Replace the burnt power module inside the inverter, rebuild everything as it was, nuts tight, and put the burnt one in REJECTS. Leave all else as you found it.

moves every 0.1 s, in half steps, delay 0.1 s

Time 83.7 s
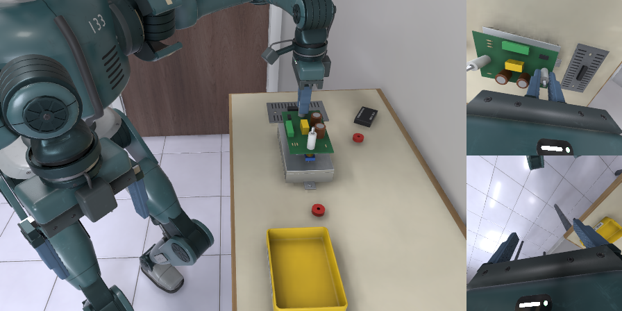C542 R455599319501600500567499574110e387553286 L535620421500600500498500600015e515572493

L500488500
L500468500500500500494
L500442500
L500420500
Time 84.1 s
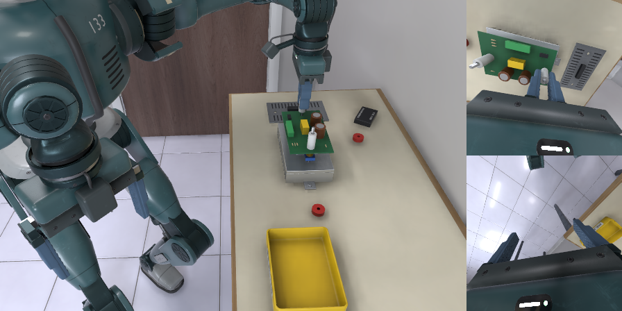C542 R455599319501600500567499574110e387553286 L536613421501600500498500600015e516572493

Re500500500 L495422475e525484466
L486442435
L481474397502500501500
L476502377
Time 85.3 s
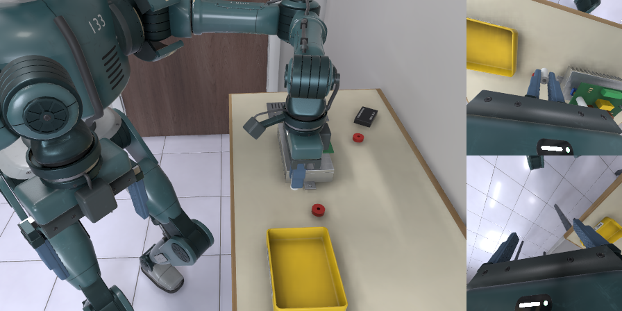C542 R455599319501600500567499574110e387553286 L524629365500600501498499600015e531579440

L501564493
L501542498
L502524501
hold
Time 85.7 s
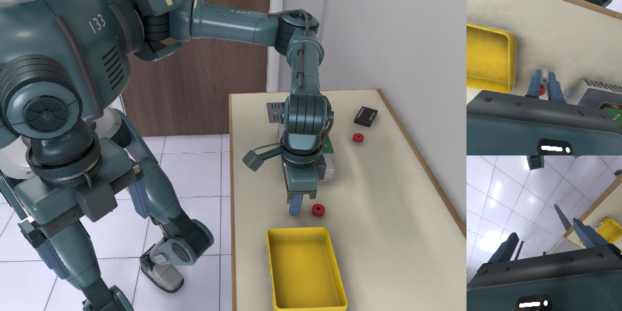C542 R455599319501600500567499574110e387553286 L524639364500600500498500600015e531583439

hold
L500502500500500500513
hold
hold
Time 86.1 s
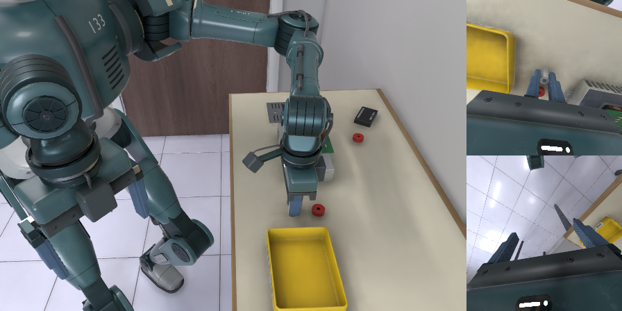C542 R455599319501600500567499574110e387553286 L524640364500600500498500600025e531583439

hold
hold
L500494500
L500484500
L500470500
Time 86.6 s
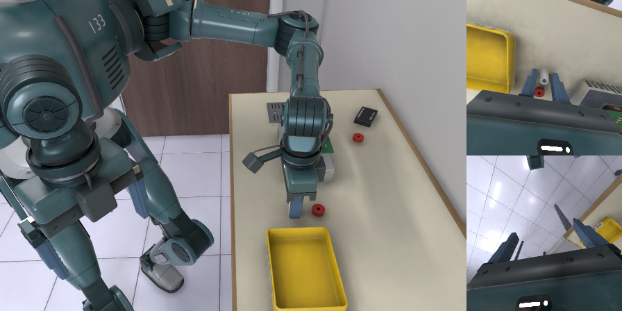C542 R455599319501600500567499574110e387553286 L524639364500600500498500600028e531583439

L500458500
L503440505
L506418512
L510406529e505452522
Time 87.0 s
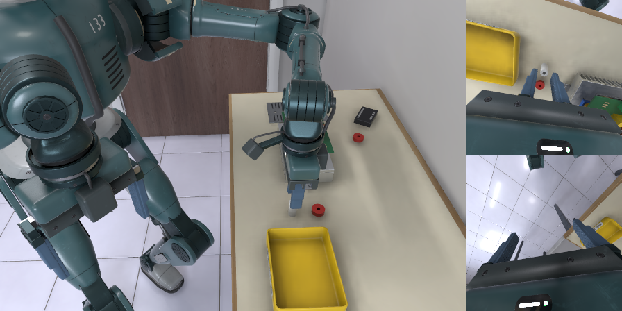C542 R455599319501600500567499574110e387553286 L525628365500600500498500600028e532578440

L519404549
L530420574
L538440590
L538472593
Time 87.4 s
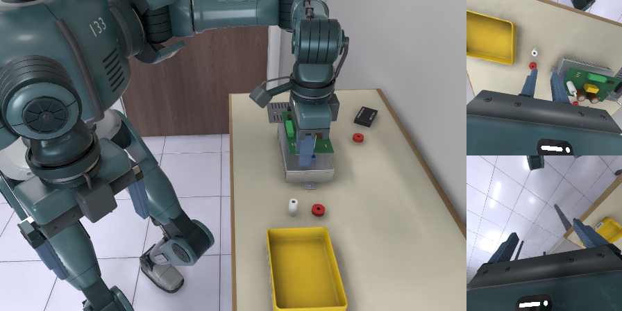C542 R455599319501600500567499574110e387554286 L530610377500600499498501600028e532571453

L534498585
L524530559
L513560526
L502564504
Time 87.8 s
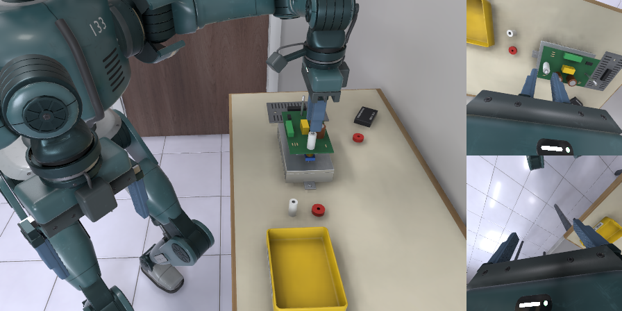C542 R455599319501600500567499574110e387554286 L536611392500600500498500600028e529573466

L500546497e499508502
L500522500
L500510500
hold
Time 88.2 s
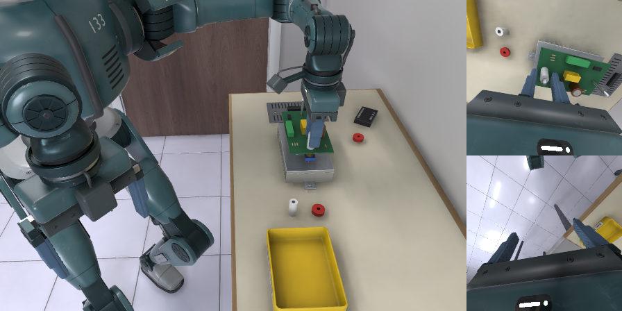C542 R455599319501600500567499574110e387553286 L536620393500600500498500600028e529574467

hold
L500498500500500500481
hold
hold
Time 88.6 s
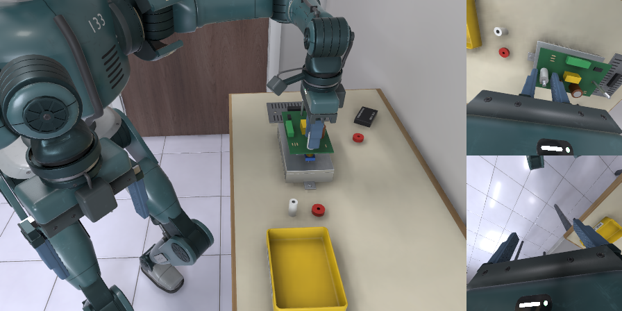C542 R455599319501600500567499574110e387553286 L536620392500600500498500600018e529574466

hold
hold
L500488500500500500494
L500468500
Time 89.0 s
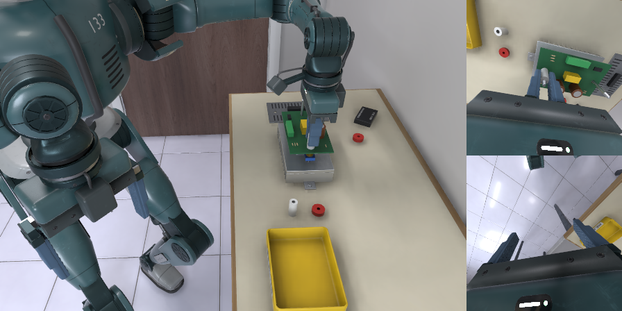C542 R455599319501600500567499574110e387553286 L536620392500600500498500600015e529574466

L500442500
L498420499
L506432479
L519464451
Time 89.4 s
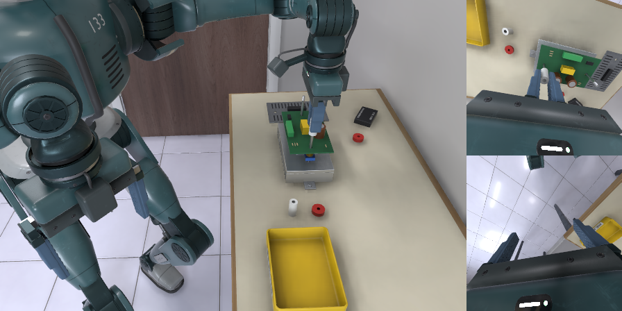C542 R455599319501600500567499574110e387553286 L536606392500600500498500600015e530570463

L528512427
L533550418
L534574417e506518430
L533582418
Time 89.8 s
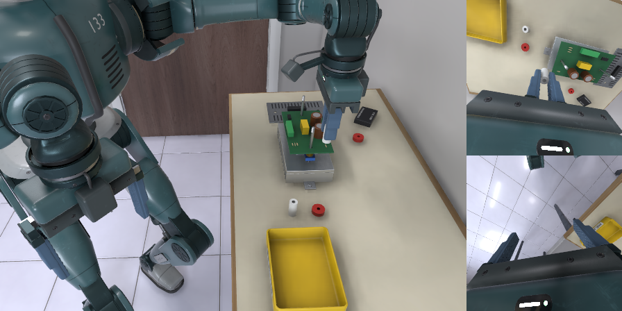C542 R455599319501600500567499574110e387553286 L542611377499600501498499600015e532572447

L529586423
L528592427
L524586442
L516570461
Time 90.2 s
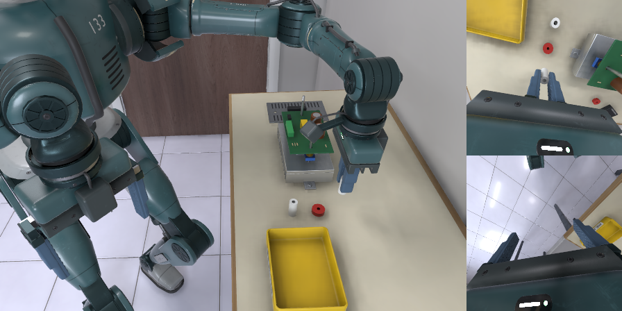C542 R455599319501600500567499574110e387553286 L548629361499600501498499600015e531579432

L508552481
L504540493
L501524498
L500508500
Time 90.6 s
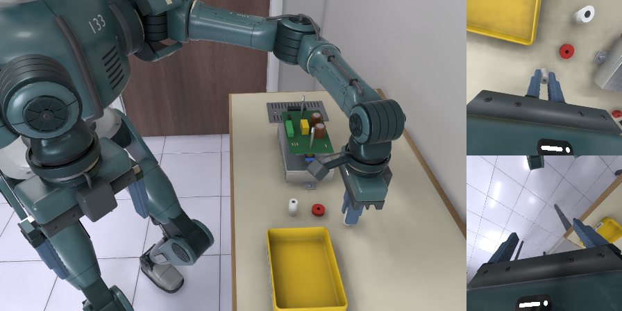C542 R455599319501600500567499574110e387553286 L550639357500600500498500600015e530583429

hold
hold
L499504502500500500528
hold
hold
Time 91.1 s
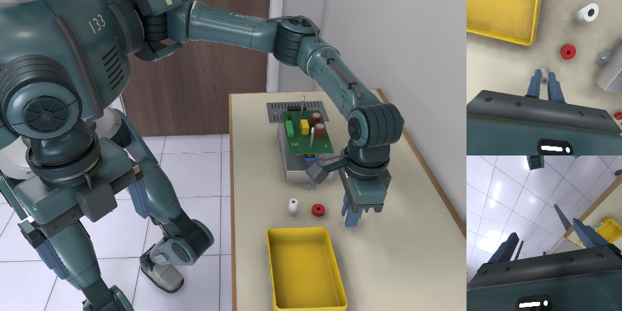C542 R455599319501600500567499574110e387553286 L550640357500600500498500600020e530583430

hold
hold
hold
L500494500
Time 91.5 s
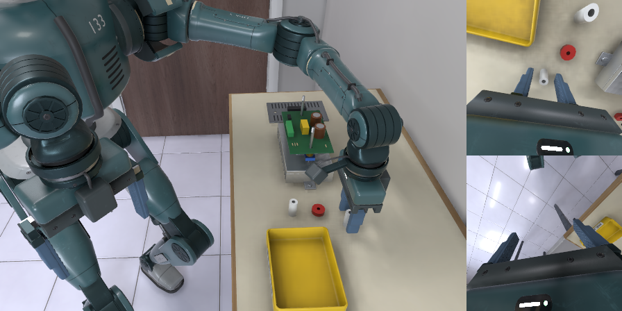C542 R455599319501600500567499574110e387553286 L550640357500600500498500600043e530583430

L500476500
L500452500
L500426500e504464498
L499410507e505452507
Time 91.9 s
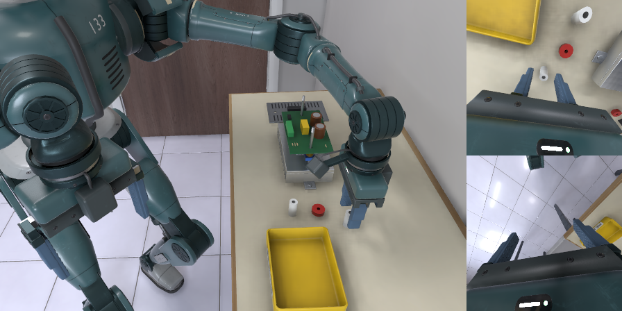C542 R455599319501600500567499574110e387553286 L550633357500600500498500600043e530579430

L489412535
L480420566
L472426591
L469430604
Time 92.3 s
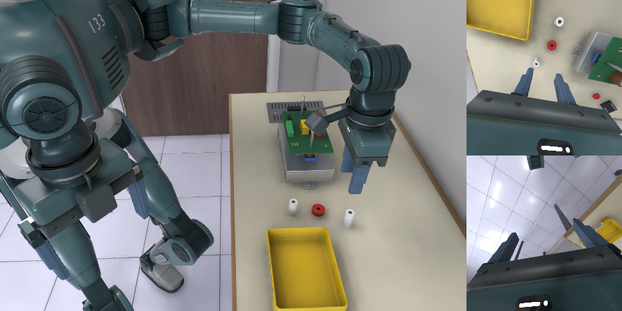C542 R455599319501600500567499574110e387553286 L547615367501600500498500600043e532571442

L466438612
L465448616
L463468622
L465496616
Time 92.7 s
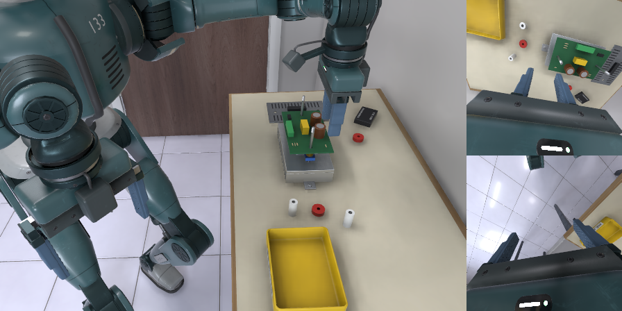C542 R455599319501600500567499574110e387553286 L540602390501600499498501600043e529569465

L472536588
L483570553
L494588523e484514539
L499586507
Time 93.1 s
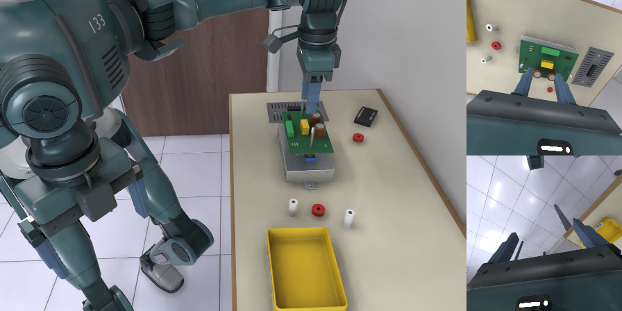C542 R455599319501600500567499574110e387553286 L534611406500600500498500600043e524572480

L500562500
L500538500
L500516500
hold
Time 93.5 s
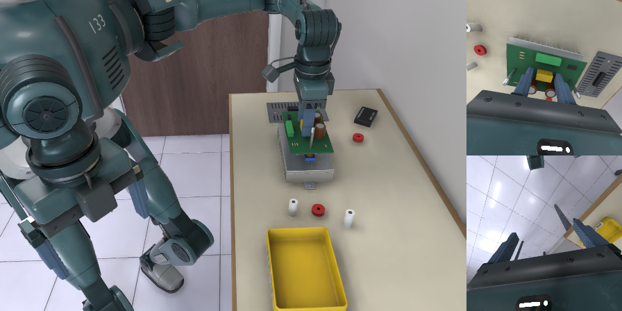C542 R455599319501600500567499574110e387553286 L535623407500600500498500600043e523574481

hold
L500500500500500500480
hold
hold
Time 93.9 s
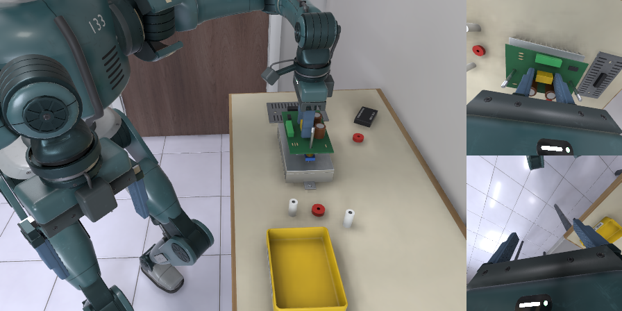C542 R455599319501600500567499574110e387553286 L534623407500600500498500600030e523574481

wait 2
L500498500500500500491
L500494500
L500476500
L500454500
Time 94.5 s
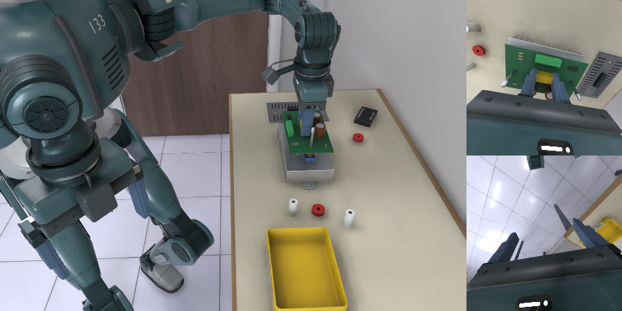C542 R455599319501600500567499574110e387553286 L534622407500600500498500600029e523574481

L500428500
L508412496
L537428483
L571458467
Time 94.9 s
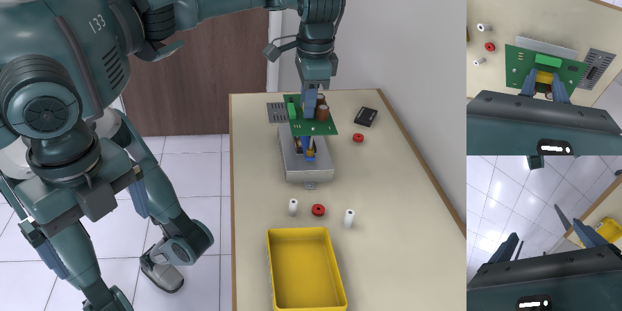C542 R455599319501600500567499574110e387553286 L536607406500600500498500600029e525571477

L589508457
L600544453e521508442
L599574454e518514440
L591592458e514522442
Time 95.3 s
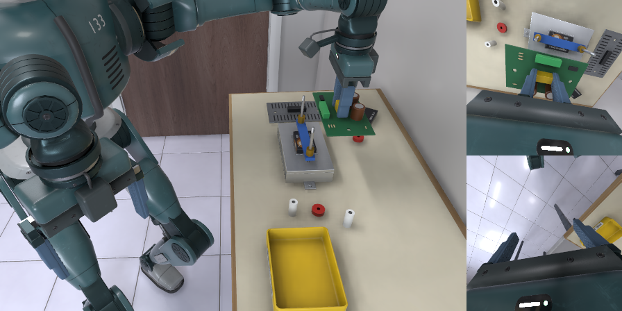C542 R455599319501600500567499574110e387553286 L555610397499600500498500600029e530572464

L575608465e508534452
L556610476e506536458
L533596485e503532471
L516576493
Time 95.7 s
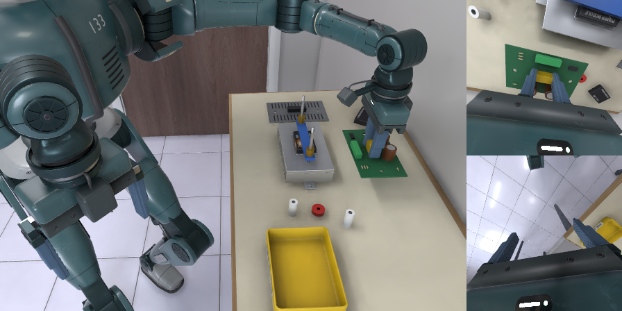C542 R455599319501600500567499574110e387553286 L569632391499600501498499600029e531579454

L504552498
L500534500
L500516500
hold
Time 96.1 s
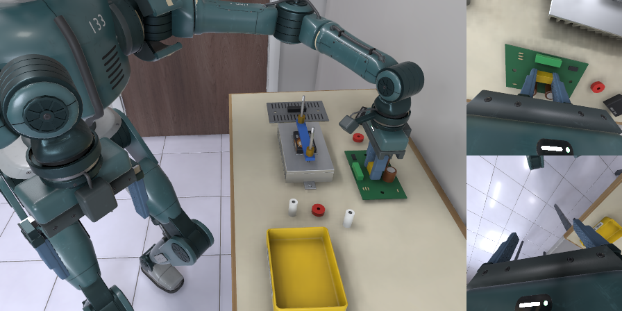C542 R455599319501600500567499574110e387553286 L570642390500600500498500600029e531582454

hold
L500500500500500500512
hold
hold
